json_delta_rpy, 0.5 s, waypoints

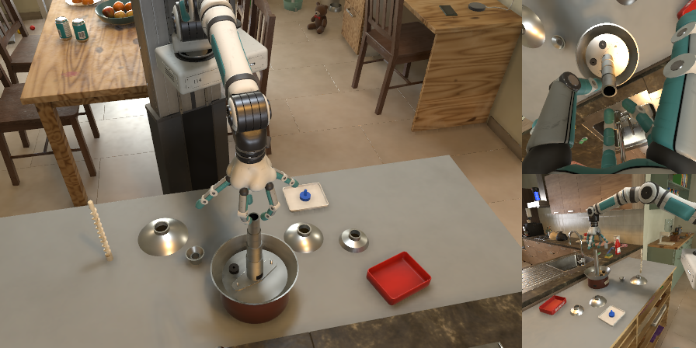R 752 -192 334, 5 -1 -100, 97 -24 5, 46, tips 0 -31 146, 112 -36 130, 18 25 146, -18 25 147, -112 -36 130. Base. Camera 1387 -552 1096, -64 38 -67, 52 86 0

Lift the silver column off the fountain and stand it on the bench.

{"arm": {"position": {"x": 0.2, "y": 1.1, "z": -23.6}, "rotation": {"roll": -0.1, "pitch": -0.1, "yaw": -0.3}, "grip": 0.28, "thumb": {"thumb_x": 0.0, "thumb_y": 1.0, "thumb_z": 0.0}, "index": {"index_x": 0.1, "index_y": 0.0, "index_z": -0.1}, "middle": {"middle_x": 0.0, "middle_y": -1.0, "middle_z": 0.0}, "ring": {"ring_x": 1.0, "ring_y": -1.0, "ring_z": 0.0}, "little": {"little_x": -0.3, "little_y": -0.1, "little_z": -0.3}}, "base": {"forward": 0.1, "left": -0.1, "turn_left": 0.0}}
